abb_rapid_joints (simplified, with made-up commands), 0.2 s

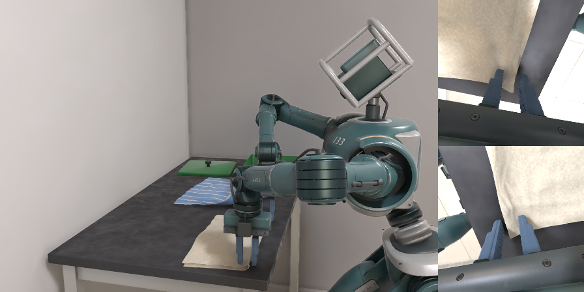R joints 109 24 -111 124 -82 69 9, 324 -55 800, 0 0 -100, 100 -7 0, 24. L joints 118 63 -124 129 94 -75 147, 350 251 802, 1 0 -100, -100 7 -1, 24. Torso joints 247. Base. Camera 239 1268 1300, 17 -96 -20, -99 -17 -1
T_ROB_R: MoveAbsJ [109.2,24.1,-111.4,123.6,-82.4,69.3,9.0], v10, fine, tool0;
T_ROB_R: g_MoveTo 24.0;
T_ROB_L: MoveAbsJ [117.7,63.0,-124.2,128.8,93.8,-75.2,147.5], v10, fine, tool0;
T_ROB_L: g_MoveTo 24.0;
Set_torso [246.6];
Set_base [0.0,0.0,0.0];

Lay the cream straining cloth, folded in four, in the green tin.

T_ROB_R: MoveAbsJ [110.2,24.3,-110.3,123.9,-80.9,70.2,8.8], v50, fine, tool0;
T_ROB_L: MoveAbsJ [118.8,63.5,-123.4,129.3,95.1,-76.5,147.3], v40, fine, tool0;
Set_base [-0.1,-0.1,0.0];
